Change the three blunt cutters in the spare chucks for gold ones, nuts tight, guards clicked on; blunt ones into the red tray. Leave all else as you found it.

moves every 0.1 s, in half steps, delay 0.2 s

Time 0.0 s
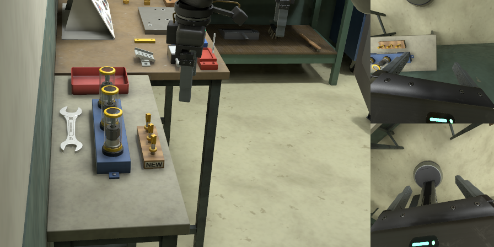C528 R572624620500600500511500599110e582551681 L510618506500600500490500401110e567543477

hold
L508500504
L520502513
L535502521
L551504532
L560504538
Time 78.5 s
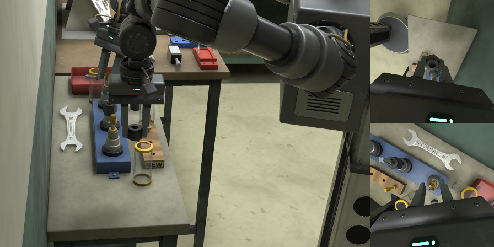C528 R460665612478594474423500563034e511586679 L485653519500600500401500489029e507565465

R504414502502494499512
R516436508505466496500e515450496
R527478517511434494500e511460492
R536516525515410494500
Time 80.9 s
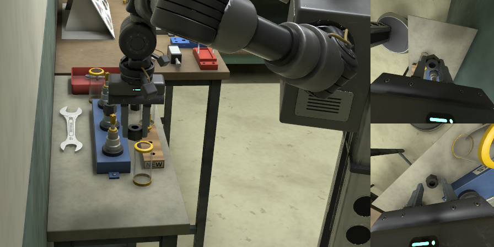C528 R479690629500600500472500404046e508585670 L485653519500600500401500489029e507565465

hold
hold
hold
R500500500500500500460
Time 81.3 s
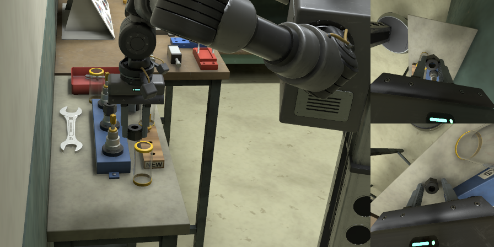C528 R479694629500600500472500404046e508587670 L485653519500600500401500489029e507565465

R500500500500500500460
R500500500500500500460
R501500502500500500464
hold
hold
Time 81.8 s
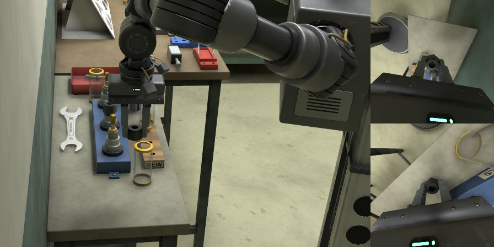C528 R479694629500600500472500404029e508587670 L485653519500600500401500489029e507565465

R500488500500494500500 L498500507500496500500
R500468500500486500500 L493500518500490500500
R494442495500466500500e510466503 L488500531500480500500
R483418487500444500500e511450492 L482500546500472500500
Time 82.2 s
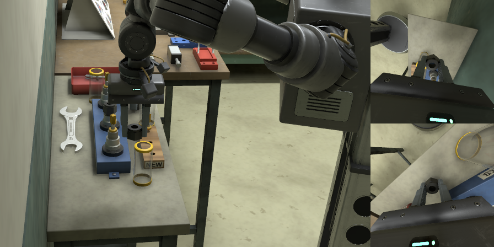C528 R479691629500600500477500403029e508585670 L484654520500600500401500486029e506565466

R471404477500424500500 L476502558500464500500
R459400468500412500500 L471502569500458500500
R454404462502408499500 L471502571501454502500
R452404459500406500500 L470502574501452502500
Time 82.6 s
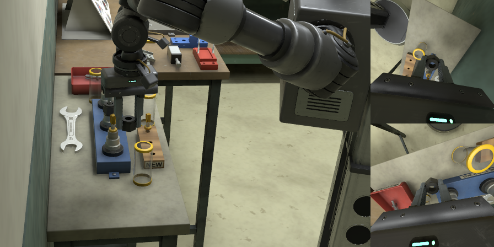C528 R474672625500600500528500404029e511572665 L479654532501600500408500461029e500564478

R453406460500404500500 L471502571500454500500e475500573
R455412463500402500500e514458432 L473502567500458500500
R463446470500408500500e504486448 L477504557501462502500
R477502482500422500500e490514473 L484508542501468502500
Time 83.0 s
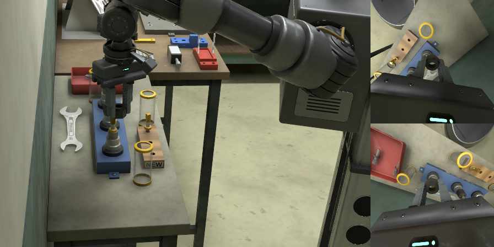C528 R463651615500600500588500452029e514560651 L472655549500600500428500430029e494565493

R488540491500446500500e482532493 L487512530500478500500
R496546498500472500500e484534505 L491518519500486500500
R498532501 L496514508500492500500
L501506502
